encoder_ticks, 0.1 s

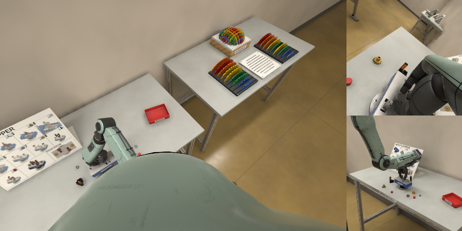R joints -30 15 77 38 -91 -89, 420 342 101, -1 2 -100, -49 87 2, 10, tips 19 35 149, 21 74 150, 8 53 82, -13 48 73. Torso joints 842. Base. Camera 99 -9 988, 53 -8 -85, -15 -99 0
1710,2218,2925,2485,1008,1041,10,19,35,149,21,74,150,8,53,82,-13,48,73,842,0,0,2048

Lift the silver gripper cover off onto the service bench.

1710,2218,2938,2486,998,1048,0,21,53,143,24,58,144,8,53,79,-13,49,70,842,0,0,2048
